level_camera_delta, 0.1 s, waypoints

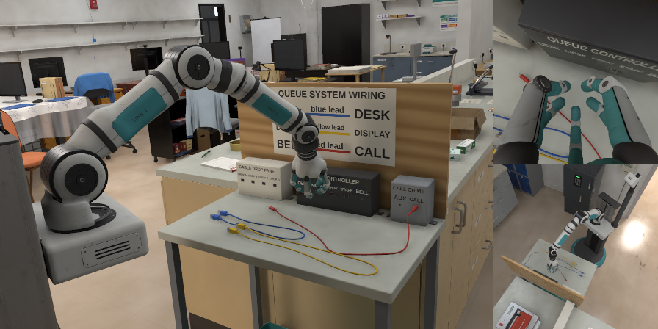R 175 501 1427, 13 88 46, 30 41 -86, 38, tips 0 -27 147, 26 -8 146, 16 22 147, -16 22 147, -25 -8 147. Base. Camera 1467, -2 28 96, 100 7 0

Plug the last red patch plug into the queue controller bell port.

R450510540508477524501t500499500i499501500m500500500r500500500l500500500 B500501500
